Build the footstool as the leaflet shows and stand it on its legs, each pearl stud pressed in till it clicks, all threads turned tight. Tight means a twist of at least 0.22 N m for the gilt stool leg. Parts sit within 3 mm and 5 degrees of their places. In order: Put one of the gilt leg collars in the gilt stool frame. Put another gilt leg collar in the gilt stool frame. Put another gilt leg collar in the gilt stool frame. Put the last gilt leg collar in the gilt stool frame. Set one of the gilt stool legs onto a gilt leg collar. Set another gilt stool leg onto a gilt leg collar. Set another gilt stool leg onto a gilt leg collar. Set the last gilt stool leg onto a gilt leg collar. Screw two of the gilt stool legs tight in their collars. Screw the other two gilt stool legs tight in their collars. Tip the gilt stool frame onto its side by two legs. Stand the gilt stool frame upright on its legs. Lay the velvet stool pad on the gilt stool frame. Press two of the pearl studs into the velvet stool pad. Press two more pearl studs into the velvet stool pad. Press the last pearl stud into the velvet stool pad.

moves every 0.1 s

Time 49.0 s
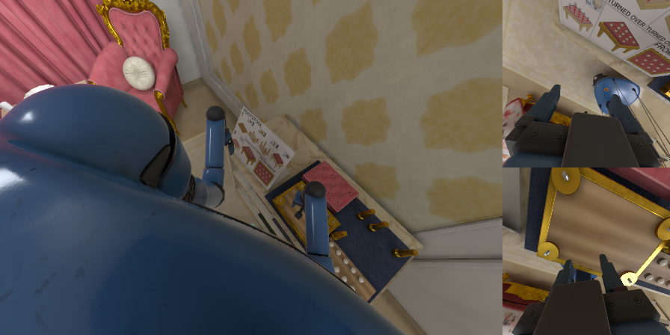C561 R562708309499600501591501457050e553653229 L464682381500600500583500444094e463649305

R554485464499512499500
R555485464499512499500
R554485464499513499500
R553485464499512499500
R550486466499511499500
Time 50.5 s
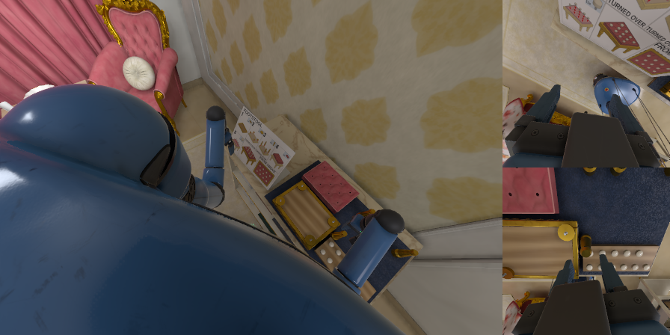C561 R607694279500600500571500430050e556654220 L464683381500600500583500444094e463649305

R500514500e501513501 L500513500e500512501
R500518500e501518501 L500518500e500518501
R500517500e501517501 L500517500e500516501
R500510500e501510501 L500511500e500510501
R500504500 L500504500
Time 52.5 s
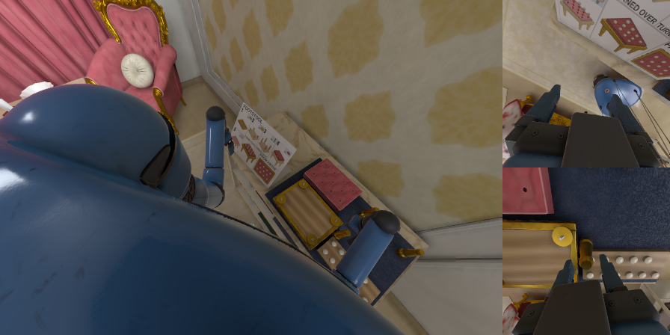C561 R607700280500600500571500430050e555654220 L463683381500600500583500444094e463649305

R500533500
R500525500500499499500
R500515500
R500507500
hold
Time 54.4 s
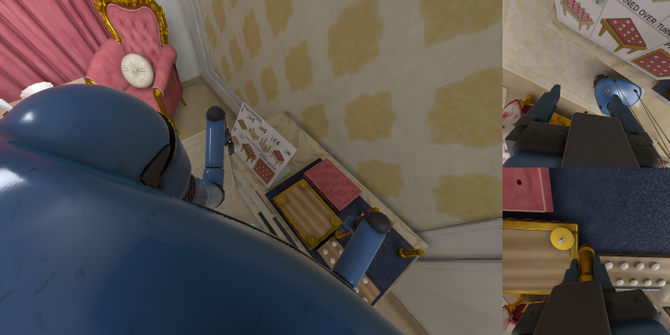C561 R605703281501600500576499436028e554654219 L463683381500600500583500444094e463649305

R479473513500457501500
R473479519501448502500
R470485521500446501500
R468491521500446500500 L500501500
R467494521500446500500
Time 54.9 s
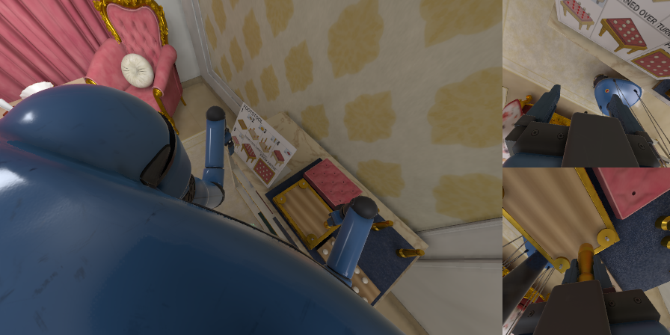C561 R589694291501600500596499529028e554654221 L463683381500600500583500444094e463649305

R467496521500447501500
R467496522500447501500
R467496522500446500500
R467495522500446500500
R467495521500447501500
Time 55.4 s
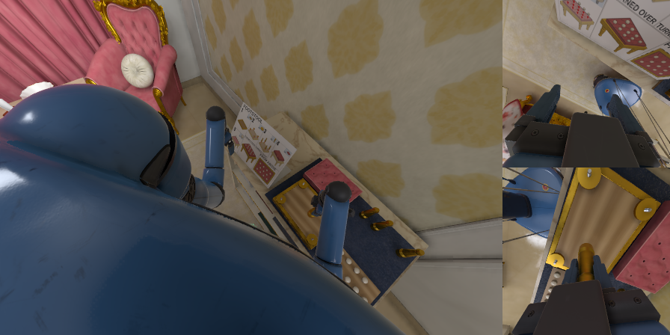C561 R572691302501600500535500594028e554653227 L463683381500600500583500444094e463650305

R467495522500447501500
R467496522502447500500
R467495523504447500500
R467495522503446499500
R467496521501446499500
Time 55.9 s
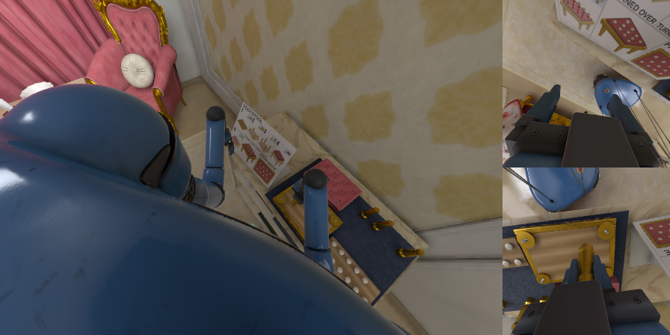C561 R552688315501600504430498572028e552652235 L463683381500600500583500444094e463650305

R467498521498447500500
R469501520496450500500
R477510515498466500500
R486517509500485500500
R494517503500495500500
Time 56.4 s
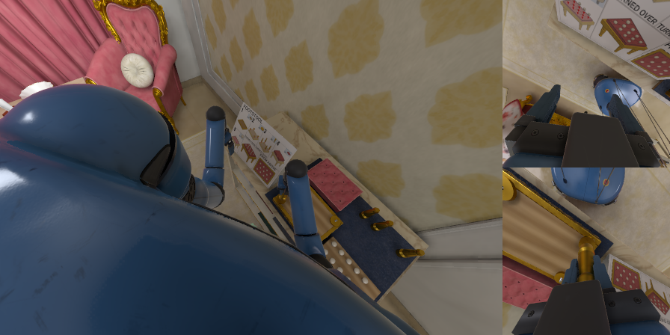C561 R540692323501600500401501517028e549649245 L464683381500600500583500444094e463649304

R499513500
hold
R500503500
hold
hold
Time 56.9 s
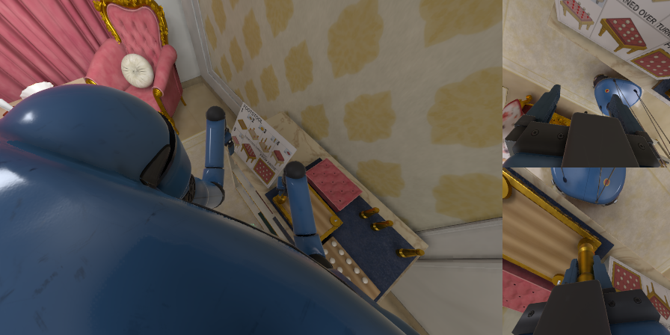C561 R540694323500600500401500516028e548649245 L463683381500600500583500444094e463649305

hold
hold
hold
R500503500
R500505501
R500506501
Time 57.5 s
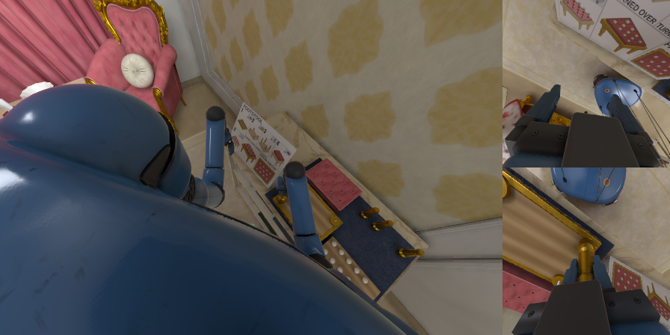C561 R540695324500600500401500517028e548649245 L463683381500600500583500444094e463650305

R500507501
R500507500
R500506500501500501500
R500504500
hold
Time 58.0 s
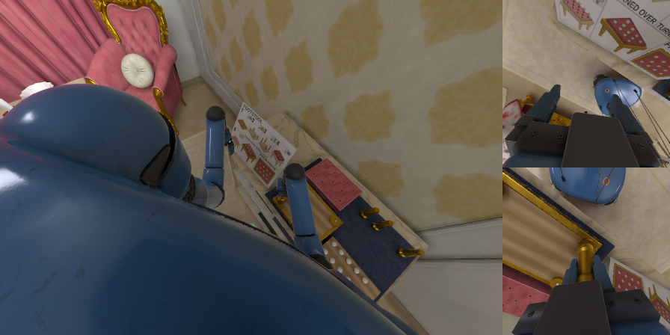C561 R540698324500600500401500516028e548649245 L463683381500600500583500444094e463650305

hold
R500503501500523500500
R500505501500547499500
R500504501500556499500
R500503501500558500500
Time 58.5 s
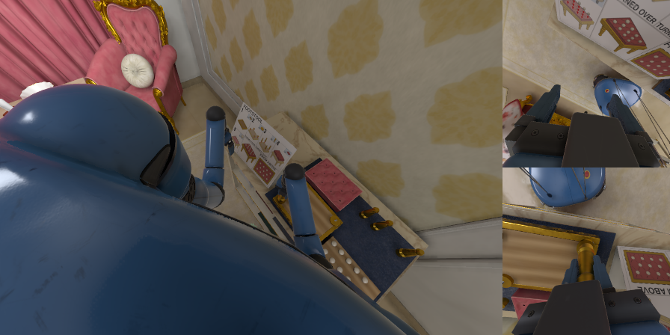C561 R540699324500600500425500567028e549649245 L464682381500600500583500444094e463650305

R500503501500559500500
R500503501500559500500
R500503501500559500500
R500503501500559500500
R500503500500559500500
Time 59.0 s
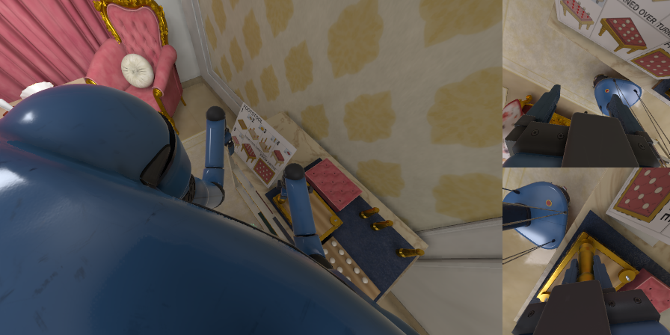C561 R539699324500600500528500596028e548649245 L464683381500600500583500444094e463650305

R500504500500560500500
R500504500500560500500
R500504500500559500500
R500504500500559500500
R500504500500559500500
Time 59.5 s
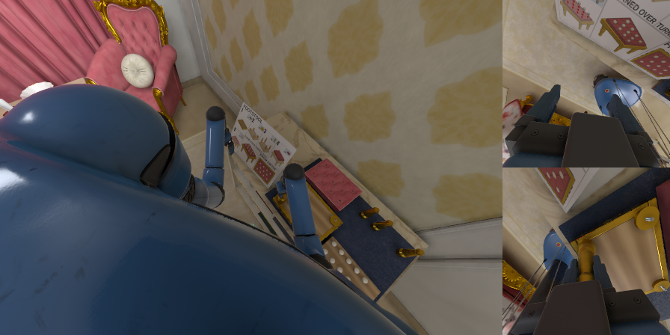C561 R540699324500600500599500516028e548649245 L464683381500600500583500444094e463650305

R500504500500559500500
R500504500500559500500
R500504500500559500500
R500504500500559500500
R499504500500559500500
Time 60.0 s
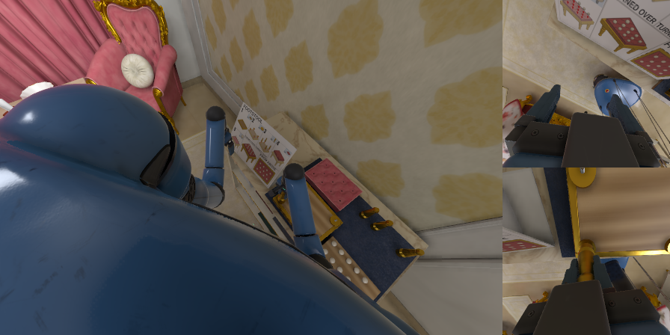C561 R540699324500600500558500418028e548649245 L463683381500600500583500444094e463650305

R499504500500559500500
R499504500500559500500
R499504500500559500500
R499504500500559500500
R499504501500559500500
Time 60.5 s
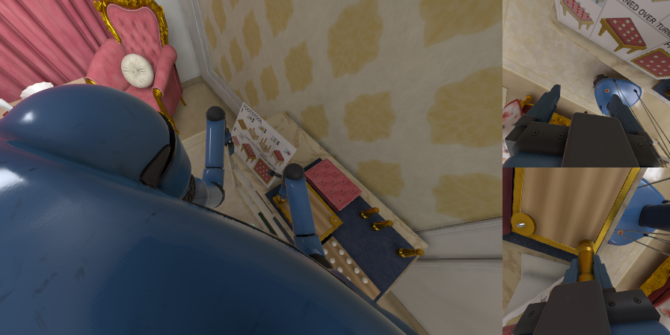C561 R540699324500600500451500413028e548649245 L463682381500600500583500444094e463650305

R499504501500559500500
R499504501500555500518
R499504501500535500500
hold
hold
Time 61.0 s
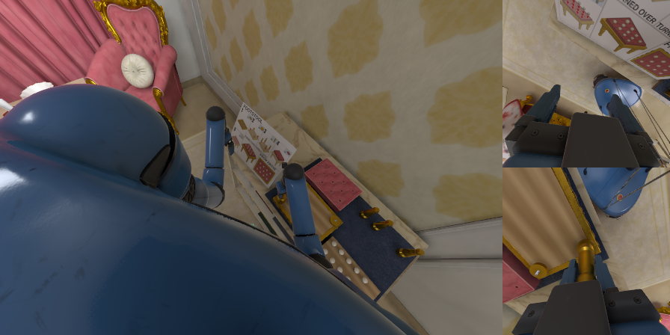C561 R539699324500600500405500470040e548649245 L463683381500600500583500444094e463650305

R500502500
hold
hold
hold
hold
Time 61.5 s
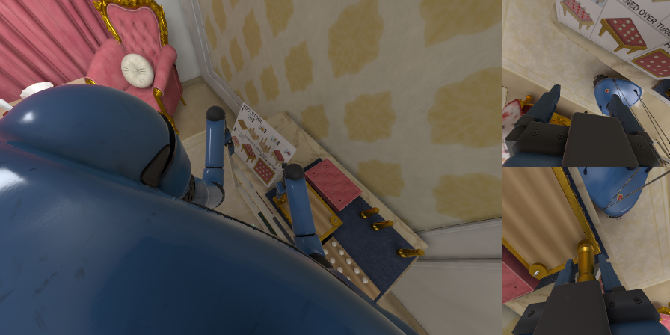C561 R539700324500600500405500470046e548649245 L463682381500600500583500444094e463650305

hold
R502485496500499500500
R507470490501495500500
R518470474504479499500
R528477458507463498504
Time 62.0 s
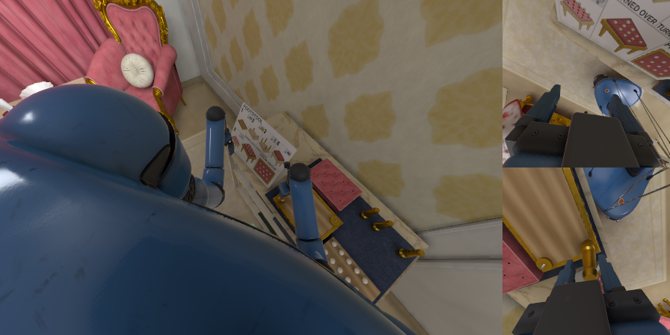C561 R543690318500600503410501456046e550651239 L464683381500600500583500444094e463649304

R534487447506456497500
R536494443504455495500
R536498444501456494500
R536499446499457494500
R536499450498459494500
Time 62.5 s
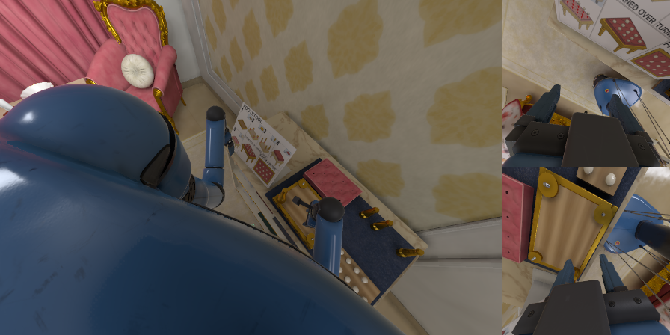C561 R562685290502599511471511405050e550654209 L463682381500600500583500444094e463649305

R537498455498461494500
R540498462497462494500
R545498470496463493500
R550498478496464493500
R558497493498469493500
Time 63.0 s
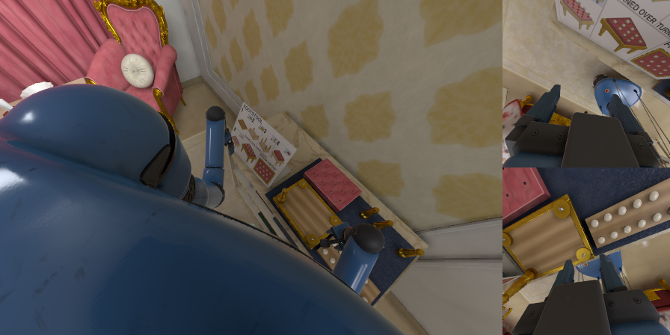C561 R586683271506599509541506409050e543652202 L464682381500600500583500444094e463650305

R564497508499476493500
R565497521499486495500
R561497531498495498500
R557497537498499500500
R555497540497500502500
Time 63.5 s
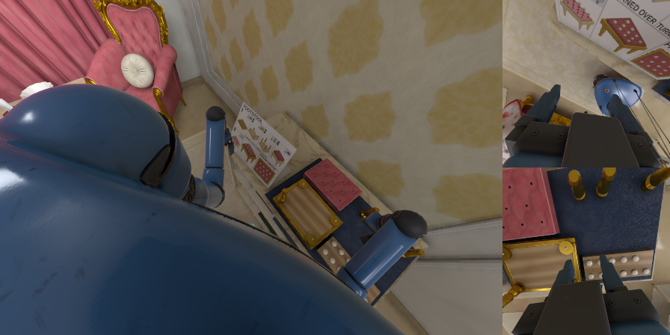C561 R618681283509599509561502421050e561653225 L463683381500600500583500444094e463649305

R554497540496500504500
R552499540495500505500
R548510537495500504500
R541522531497500503500
R526527519
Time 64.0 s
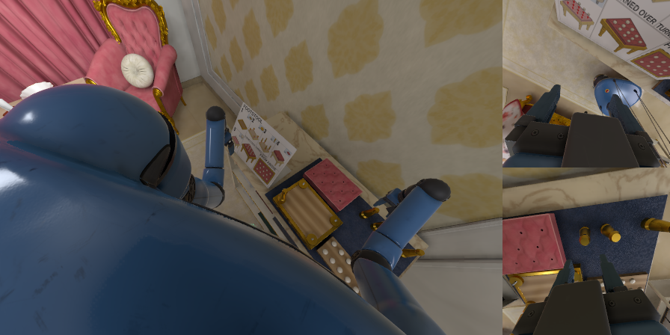C561 R645685303500600500561500421050e587640249 L463683381500600500583500444094e463649304

R512526508500500500500
R503521502
R500513501
R500507500
R500504500
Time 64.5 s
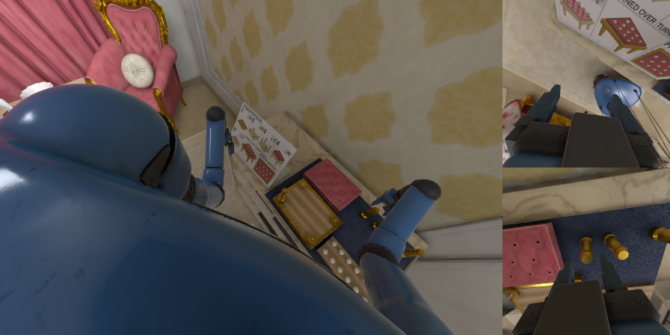C561 R648694305500600500561500421050e589638251 L464683381500600500583500444094e463650305

hold
hold
hold
hold
R501514500
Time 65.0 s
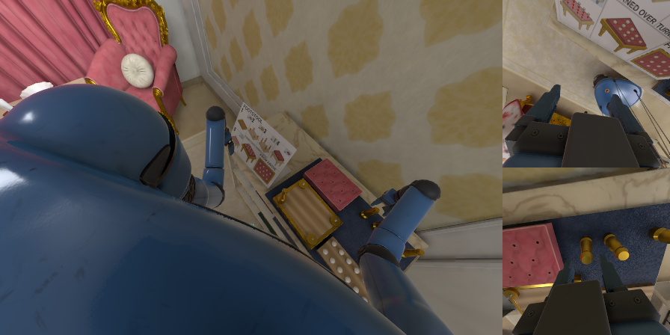C561 R648695305500600500561500421050e589638251 L463683381500600500583500444094e463650305

R501528501
R501534500
R501533500
R500525500
R500515500
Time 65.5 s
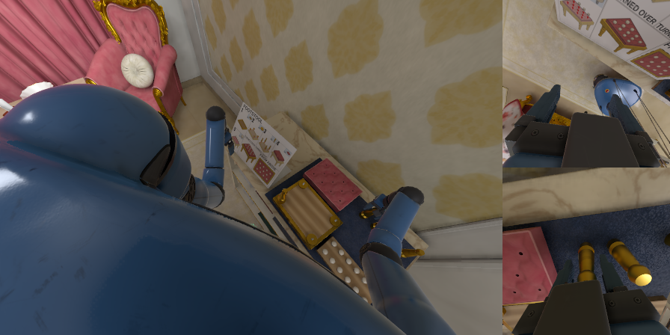C561 R648710305500600500561500421050e590637252 L463683381500600500583500444094e463649305

R500507500
R500502500
hold
R500501500500500500460
R500501500500500500460
R500501500500500500460
hold
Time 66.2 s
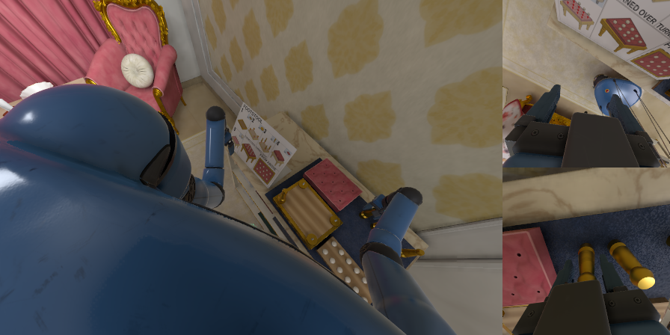C561 R648711305500600500561500421050e591637252 L463683381500600500583500444094e463649305

hold
R500501500500500500464
hold
hold
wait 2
R499486501
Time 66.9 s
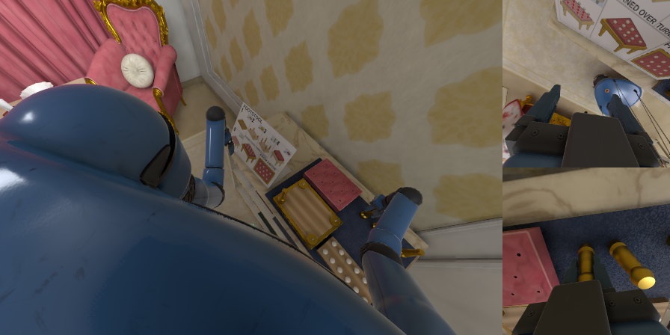C561 R648710305500600500561500421028e591637252 L463683381500600500583500444094e463649305

R496471503500497500500
R489465506500484500500
R481466510500469500500
R473472514500457500500
R468480517499450500500
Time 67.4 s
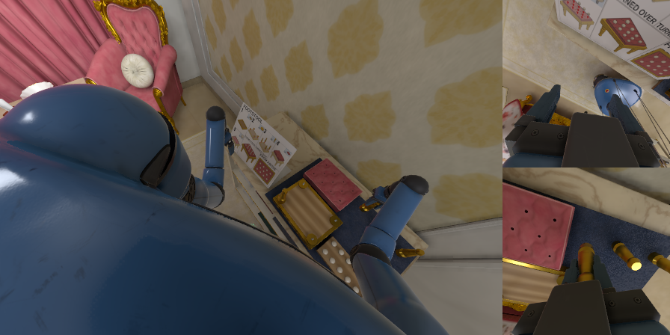C561 R638693311501600500593500462028e585640251 L463683381500600500583500444094e463649305

R465489518499448500500
R464494520500448501500
R462499520500448501500
R462501520500448500500
R462502520500448500500
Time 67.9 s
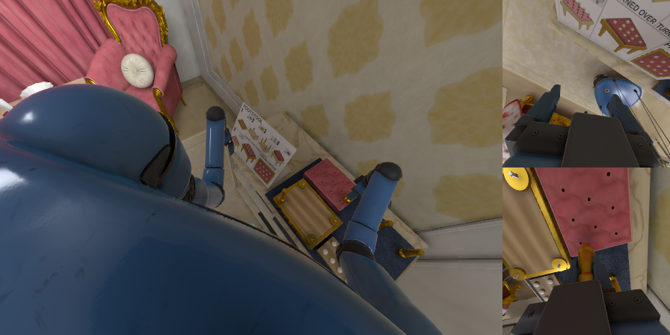C561 R618690321501600500582500557028e576642254 L463683381500600500583500444094e463649305

R463502520500447500500
R463502520500447500500
R463502520500448501500
R463502520500448501500
R462502520500448500500
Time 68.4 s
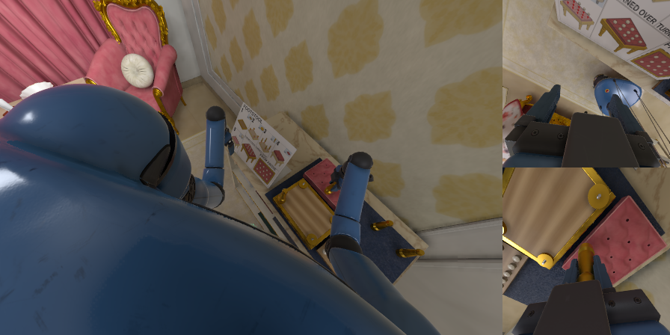C561 R597691332500600500496500600028e569642258 L463683381500600500583500444094e463649305

R462502520500448500500
R463502520500448501500
R463502520500448501500
R464503519500450500500
R470502516501462500500
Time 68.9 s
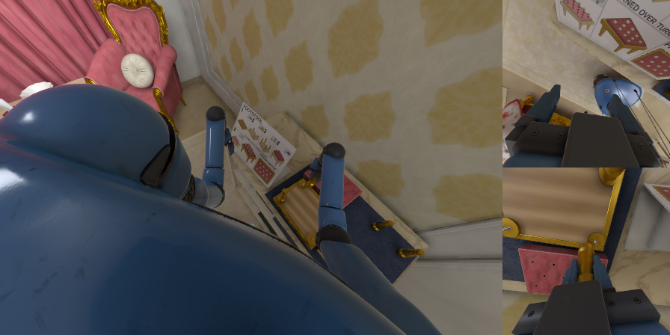C561 R577692343501600500416501554028e562639264 L463683381500600500583500444094e463649305

R478503512501477501500
R488506507500489501500
R495508503
R499506500
R500503499
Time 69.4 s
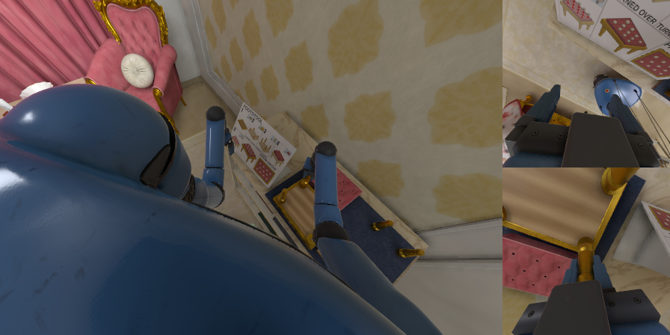C561 R572694346500600500409500541028e560638267 L463683381500600500583500444094e463649305

hold
hold
hold
R500502500
R500505500
R500506501
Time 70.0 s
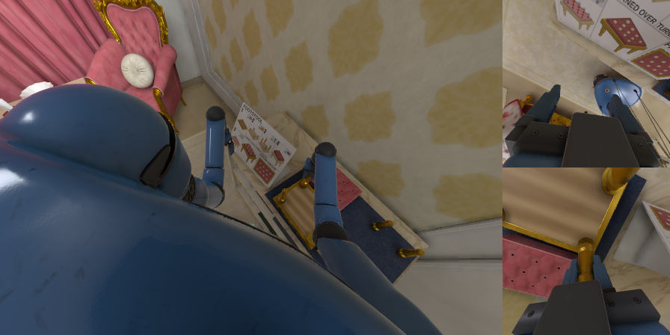C561 R572695346500600500409500541028e560638267 L463683381500600500583500444094e463649305

R500506501
R500506500
R500508499
R500501500
hold
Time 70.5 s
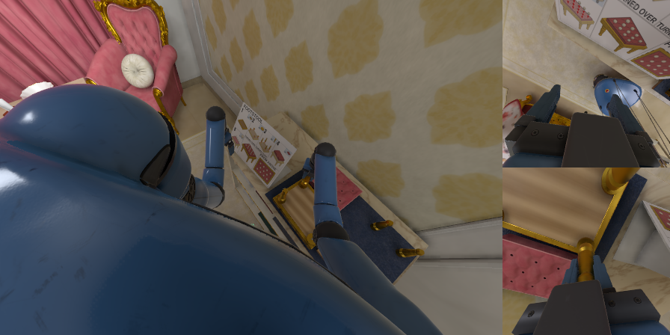C561 R572696346500600500409500541028e560638267 L464683381500600500583500444094e463649305

hold
hold
hold
hold
R499502499
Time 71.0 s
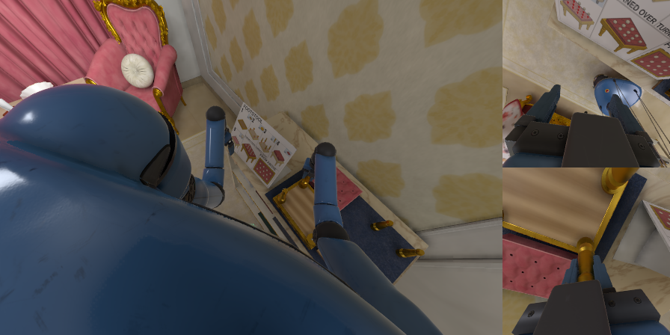C561 R572696346500600500409500541028e560638267 L464683381500600500583500444094e463649305

R499503500
R499504500500500500500
R500505500
hold
hold
hold
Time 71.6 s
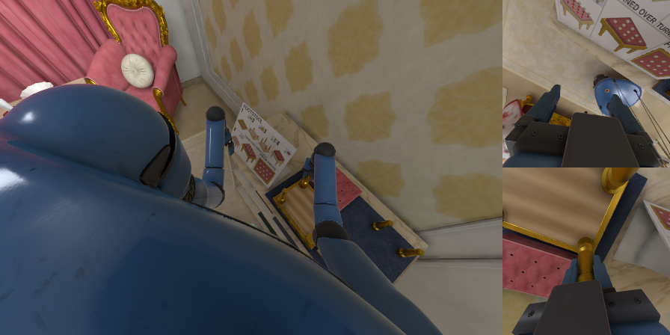C561 R572696346500600500409500541028e560638267 L464683381500600500583500444094e463650305

R500505499
R499504500
hold
R499505501
R500505501
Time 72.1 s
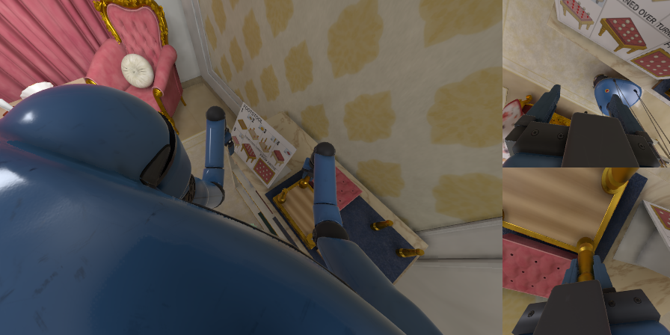C561 R572696346501600500409501541028e560638268 L464682381500600500583500444094e463650305

hold
R501504501
R501504500
R502504500
R501504499
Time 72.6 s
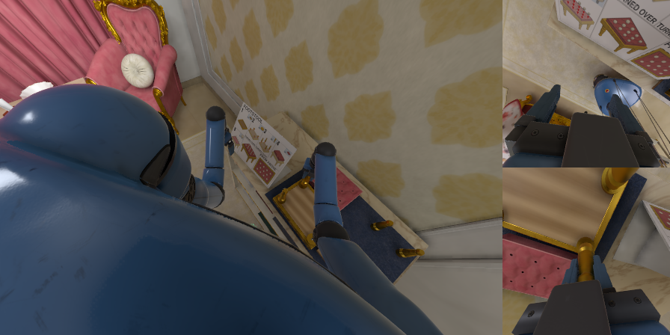C561 R572696346500600500409500541028e560638267 L464683381500600500583500444094e463650305

hold
R500505498
hold
R499505498
R498505498
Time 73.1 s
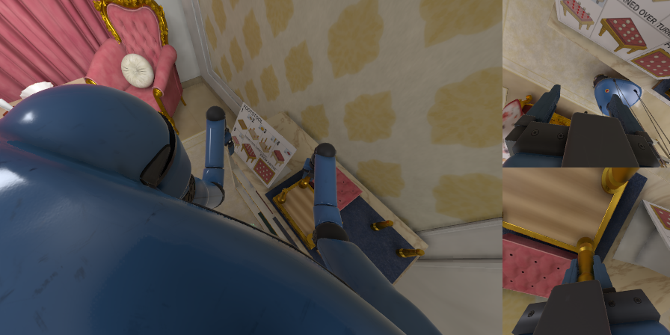C561 R572696346501600501409500541028e560638266 L464683381500600500583500444094e463649305

hold
R498505499
R497505499
R497504500
R498505501
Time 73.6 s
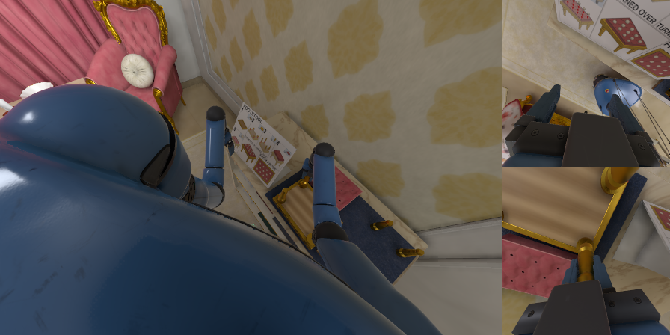C561 R571696346501600500409501541028e559638267 L463683381500600500583500444094e463650305

R500505501
R500505502
R500504503
R501504503
R503504502
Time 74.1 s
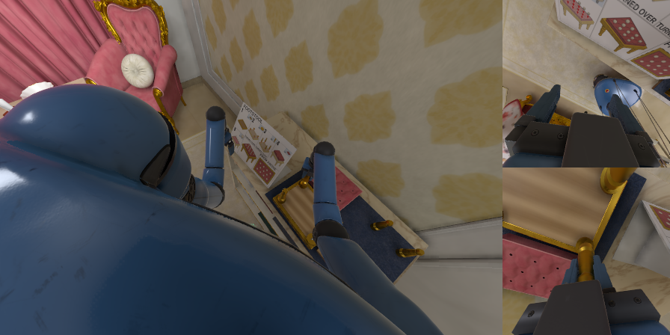C561 R572696347500600499409500541028e560637268 L464683381500600500583500444094e463650305

R503505502
R504504501
R503504499
R503504498
R503505498
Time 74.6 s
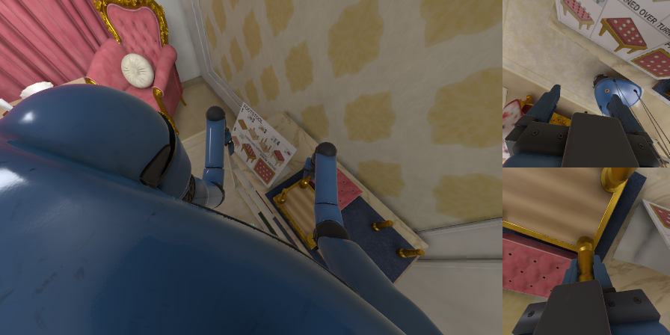C561 R573696346499600500409499541028e560638267 L464683381500600500583500444094e463650305

R503505497
R502505496
R501504495
R500505496
R499505497
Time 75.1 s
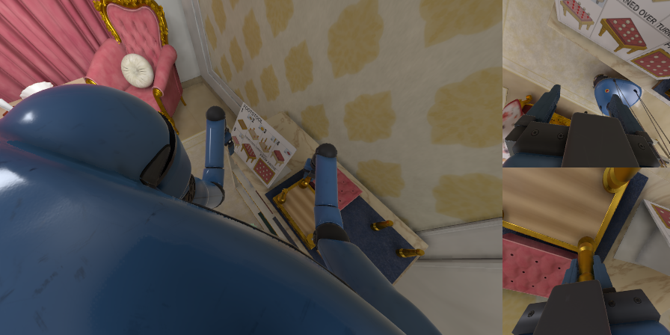C561 R573696346500600501409500541028e560638266 L464683381500600500583500444094e463649305

R498505497
R497505497
R496505497
R496505498
hold
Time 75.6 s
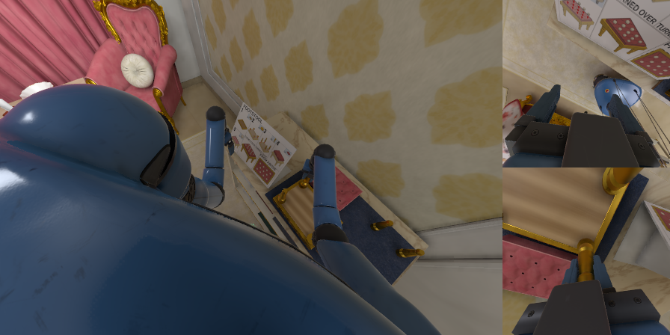C561 R572697345501600501409500541028e559639265 L463683381500600500583500444094e463649305

R499502499
R500502499500500500500
R500503499501500499500
R500503500
R501503501
